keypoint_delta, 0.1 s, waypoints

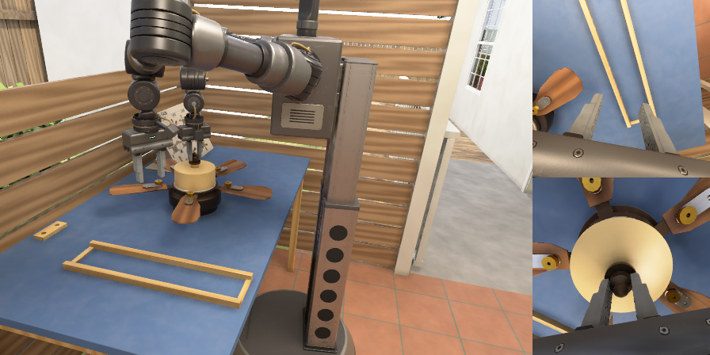R -242 468 1275, 0 100 0, 83 0 56, 26. L -278 371 858, 0 100 0, -71 0 -70, 48. Base. Camera 1436, 2 39 92, 100 -6 0

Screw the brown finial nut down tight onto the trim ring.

R500499500502501526497501475 L501499500500501499500501499 B500500500
